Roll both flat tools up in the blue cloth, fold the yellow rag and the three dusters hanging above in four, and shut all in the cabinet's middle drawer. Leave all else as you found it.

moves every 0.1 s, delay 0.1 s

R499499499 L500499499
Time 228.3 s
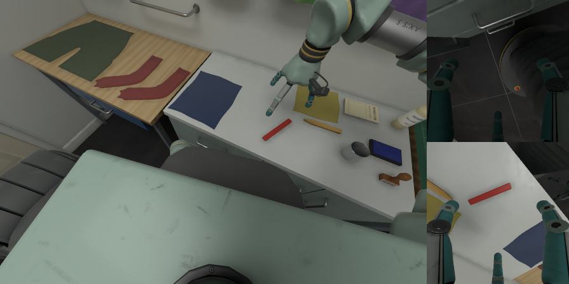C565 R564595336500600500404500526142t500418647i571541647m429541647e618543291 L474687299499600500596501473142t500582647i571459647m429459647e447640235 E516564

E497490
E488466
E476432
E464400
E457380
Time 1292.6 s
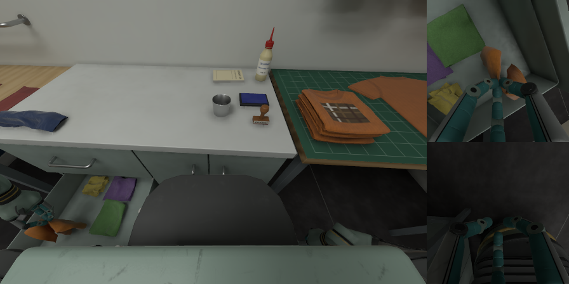C551 R606695261500600500451500413024t500480647i518510646m483510647e642582233 L341652275508596474494475403000t500511647i505497648m495496648e361577227 E500552

L500495477492500501500
L500496480493500500500
L500498484495500500500
L500498489496500500500
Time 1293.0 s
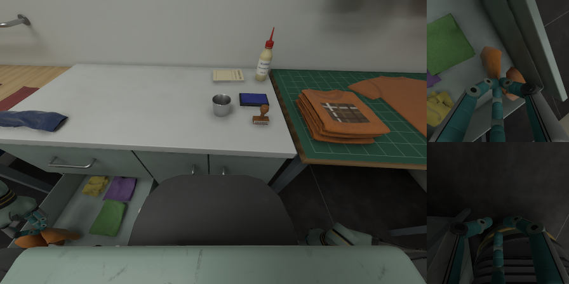C551 R606695261500600500451500413024t500480647i518510646m483510647e642582233 L341651268507594466494467406000t500511647i505497648m495496648e360574226 E500552

L500498494
hold
L500499498
hold
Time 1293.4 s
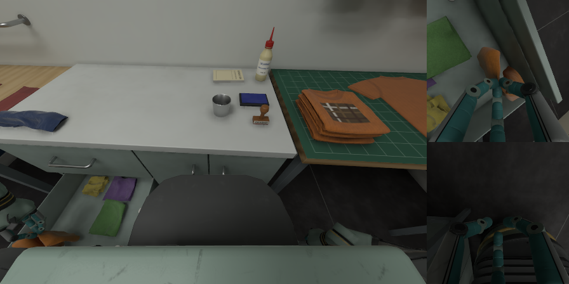C551 R606695261500600500451500413024t500480647i518510646m483510647e642582233 L341651266507593464494464407000t500511647i505497648m495495648e360573225 E500552

hold
hold
hold
hold
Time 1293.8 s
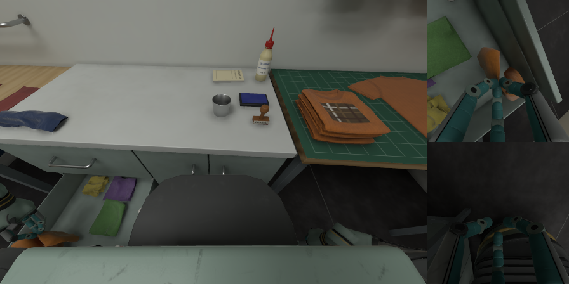C551 R606695261500600500451500413024t500480647i518510646m483510647e642582233 L340651266507593464494464407000t500511647i505497648m495495648e360573225 E500552

hold
hold
hold
hold
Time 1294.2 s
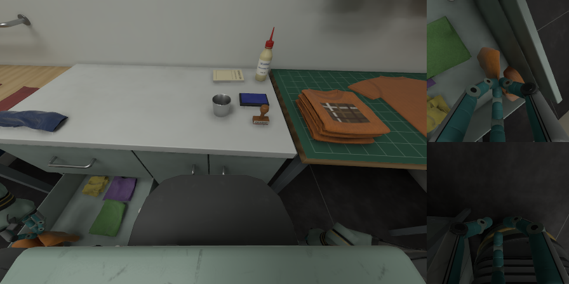C551 R606695261500600500451500413024t500480647i518510646m483510647e642582233 L340651266507593464494464407000t500511647i505497648m495495648e360573225 E500552

hold
L501499499495500499500
L501499498490500498500
L501498498485500497500
L500498497484500497500e498498534
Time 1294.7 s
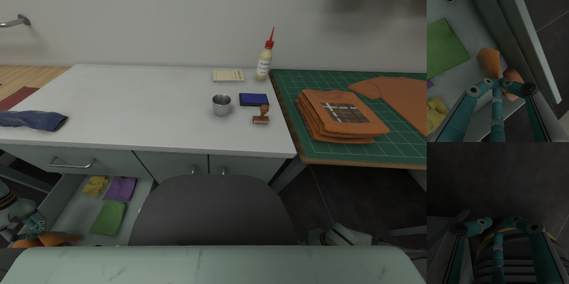C551 R606695261500600500451500413024t500480647i518510646m483510647e642582233 L341651265508590458493458409000t500510647i505497648m495495648e359571231 E500552

L500498496484500497500
L500498496485500498500
L501498497489500498500
hold
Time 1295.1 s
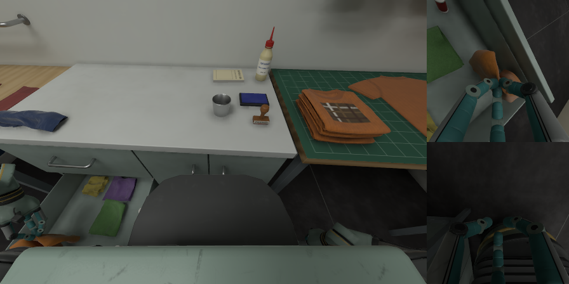C551 R606694261500600500451500413024t500480647i518510646m483510647e642582233 L341651264511581443491443418000t500510647i505497648m495495648e359573240 E500552

hold
hold
hold
hold
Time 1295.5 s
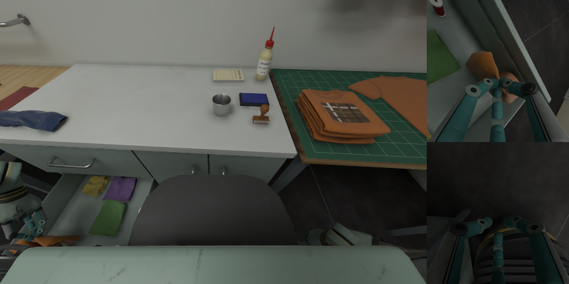C551 R606694261500600500451500413024t500480647i518510646m483510647e642582233 L341651264512579440491440420000t500510647i505497648m495495648e359573241 E500552

hold
hold
hold
hold
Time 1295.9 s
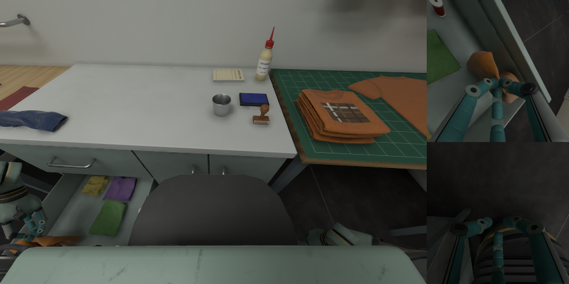C551 R606694261500600500451500413024t500480647i518510646m483510647e642582233 L341651264512579440491440420000t500510647i505497648m495495648e359573241 E500552

hold
hold
hold
hold
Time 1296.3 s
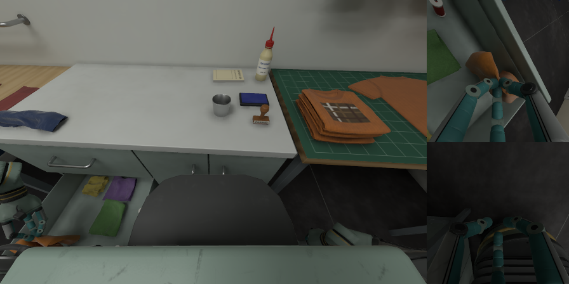C551 R606694261500600500451500413024t500480647i518510646m483510647e642582233 L341651264512579440491440420000t500510647i505497648m495495648e359573241 E500552

hold
hold
hold
hold
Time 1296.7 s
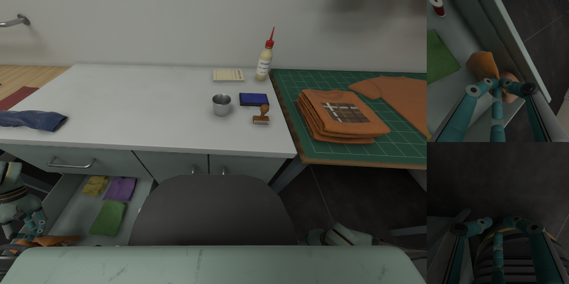C551 R606694261500600500451500413024t500480647i518510646m483510647e642582233 L341651264512579440491440420000t500510647i505497648m495495648e359573241 E500552

hold
hold
hold
hold
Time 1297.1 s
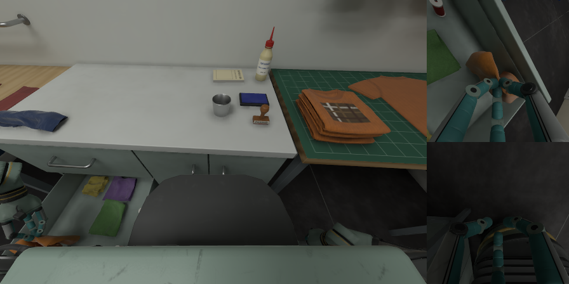C551 R606694261500600500451500413024t500480647i518510646m483510647e642582233 L341651264512579440491440420000t500510647i505497648m495495648e359573241 E500552

hold
hold
hold
hold
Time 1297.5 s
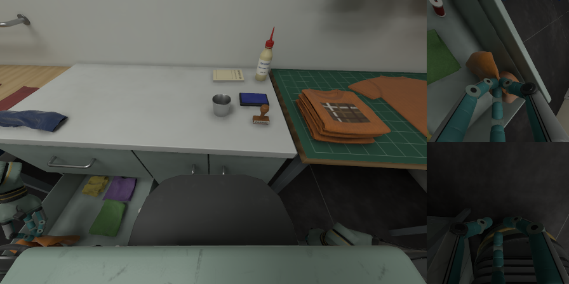C551 R606694261500600500451500413024t500480647i518510646m483510647e642582233 L341651264512579440491440420000t500510647i505497648m495495648e359573241 E500552

hold
hold
hold
hold
L500498501502500501500
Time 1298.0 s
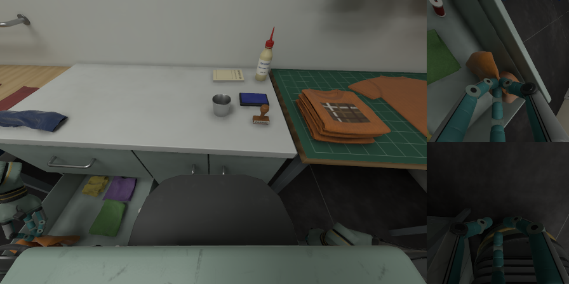C551 R606694261500600500451500413024t500480647i518510646m483510647e642582233 L341651264512579440491440420000t500510647i505497648m495495648e359573241 E500552

L501497504505500501500
L501496507508500501500e497488494
L501496509510500501500e496484493
L501496510511500501500
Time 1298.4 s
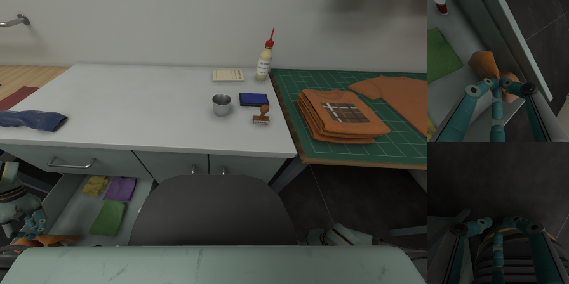C551 R606694261500600500451500413024t500480647i518510646m483510647e642582233 L341650265511582444491445417000t500510647i505497648m495495648e359572240 E500552

L501496511512499501500
L502495511512499501500
L502495512513499501500
L502495512513500501500e499494486
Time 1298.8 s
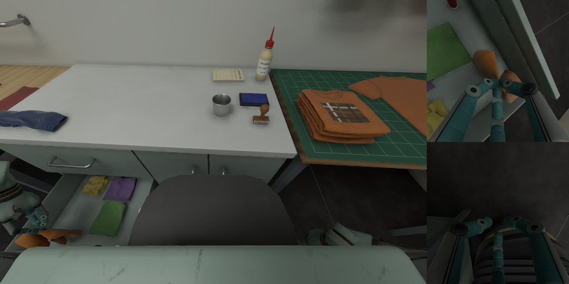C551 R606694261500600500451500413024t500480647i518510646m483510647e642582233 L341650269510589455493456411000t500510647i505497648m495495648e358567237 E500552

L502496511512500501500e500497485
L501496509510500501500
L501496509508500501500
L501497514
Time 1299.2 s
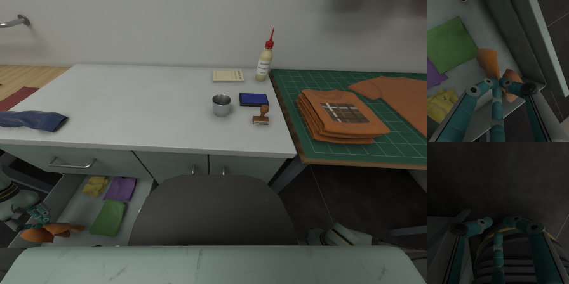C551 R606695261500600500451500413024t500480647i518510646m483510647e642582233 L342649274509594468493469405000t500510647i505497648m495495648e358566232 E500552

L501497517503500500500e500501510
L500495507e500501503
L500492491
L500495474
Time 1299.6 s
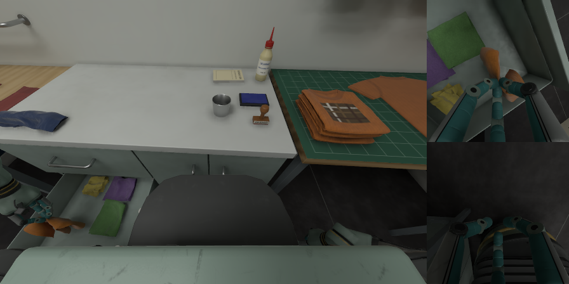C551 R606695261500600500451500413024t500480647i518510646m483510647e642582233 L342648277509595471493471404000t500510647i505497648m495495648e358566232 E500552

L499500465
L499505477
L500507500
L501503522
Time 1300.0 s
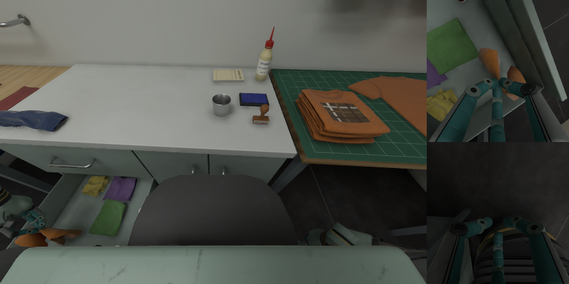C551 R606694261500600500451500413024t500480647i518510646m483510647e642582233 L342649269509595471494471404000t500510647i505497648m495495648e359569225 E500552

L502498534
L501493523
L500490502
L499491481
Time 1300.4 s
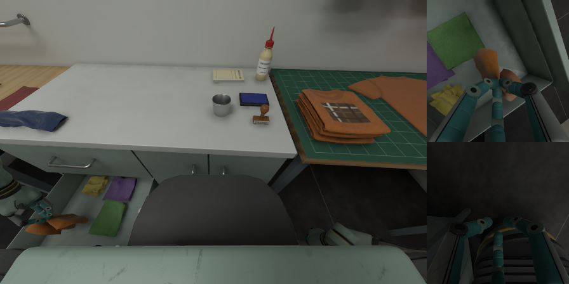C551 R606694261500600500451500413024t500480647i518510646m483510647e642582233 L342648277509595470493471405000t500510647i505497648m495495648e358566233 E500552

L498497468
L498503470
L499507490
L501505512
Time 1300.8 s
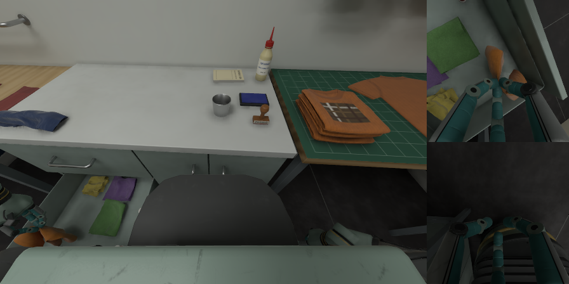C551 R606694261500600500451500413024t500480647i518510646m483510647e642582233 L341649269509595471494471404000t500510647i505497648m495495648e359569224 E500552

L501500525
L501496523
L500495509
L500496497
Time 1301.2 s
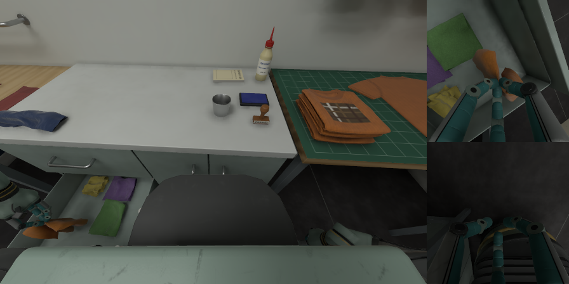C551 R606694261500600500451500413024t500480647i518510646m483510647e642582233 L342649276509595470493471405000t500510647i505497648m495495648e358566232 E500552

hold
hold
hold
hold
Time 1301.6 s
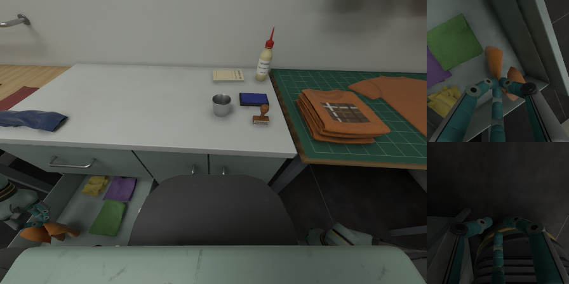C551 R606694261500600500451500413024t500480647i518510646m483510647e642582233 L342648274509595471494471404000t500510647i505497648m495495648e358567230 E500552

hold
hold
hold
hold
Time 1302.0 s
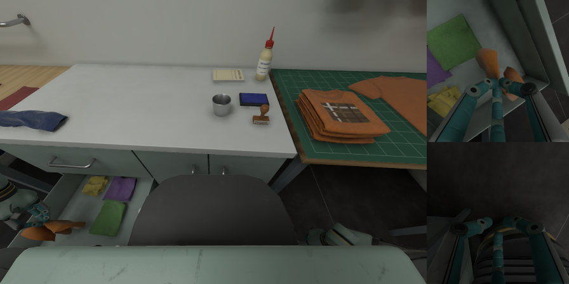C551 R606694261500600500451500413024t500480647i518510646m483510647e642582233 L342648274509595471494471404000t500510647i505497648m495495648e358567230 E500552

hold
hold
hold
hold
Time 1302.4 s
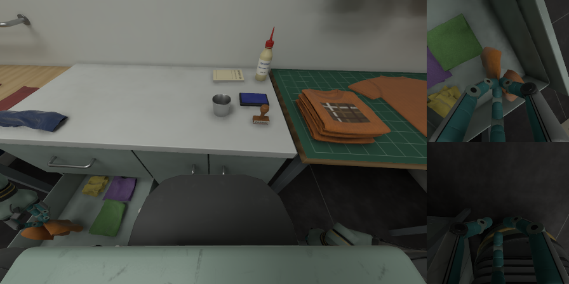C551 R606694261500600500451500413024t500480647i518510646m483510647e642582233 L342648274509595471494471404000t500510647i505497648m495495648e358567230 E500552

hold
hold
hold
hold
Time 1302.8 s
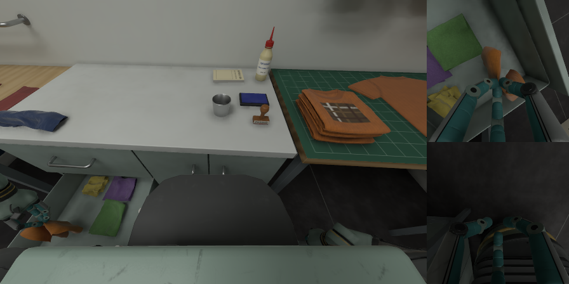C551 R606694261500600500451500413024t500480647i518510646m483510647e642582233 L342648274509595471494471404000t500510647i505497648m495495648e358567230 E500552

hold
hold
hold
hold
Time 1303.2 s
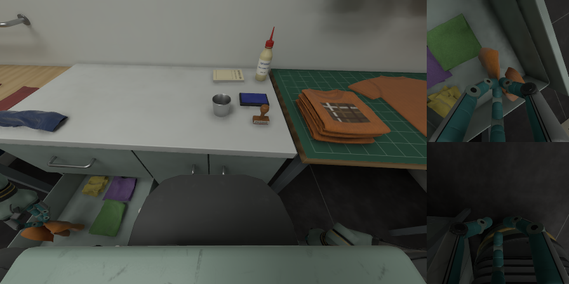C551 R606694261500600500451500413024t500480647i518510646m483510647e642582233 L342648274509595471494471404000t500510647i505497648m495495648e358567230 E500552

hold
hold
hold
hold
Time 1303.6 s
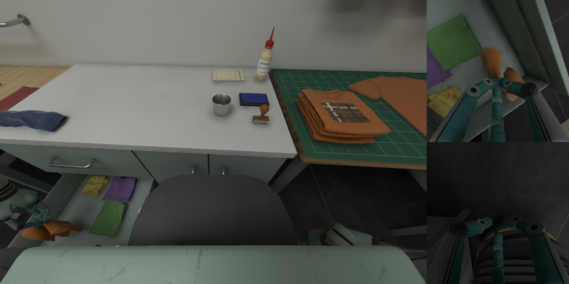C551 R606694261500600500451500413024t500480647i518510646m483510647e642582233 L342648274509595471494471404000t500510647i505497648m495495648e358567230 E500552

hold
hold
hold
hold
